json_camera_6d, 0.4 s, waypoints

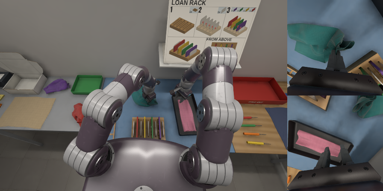R 242 21 857, 0 53 85, -58 -69 43, 34. L 37 33 933, 1 50 86, 57 71 -42, 3. Base. Head 5 57. Camera 1676, 0 -54 -84
{"right": {"position": [0.242, 0.021, 0.857], "rotation": [-0.814, 0.490, -0.313, -0.581, -0.689, 0.433], "gripper": 0.034}, "left": {"position": [0.037, 0.033, 0.933], "rotation": [0.822, -0.496, 0.279, 0.570, 0.707, -0.419], "gripper": 0.003}, "base": [0.000, 0.000, 0.000], "head": [0.080, 0.998]}

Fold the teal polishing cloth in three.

{"right": {"position": [0.242, 0.021, 0.857], "rotation": [-0.814, 0.490, -0.313, -0.581, -0.689, 0.434], "gripper": 0.034}, "left": {"position": [0.058, 0.065, 0.954], "rotation": [0.816, -0.492, 0.304, 0.578, 0.692, -0.432], "gripper": 0.001}, "base": [0.000, 0.000, 0.000], "head": [0.081, 0.998]}
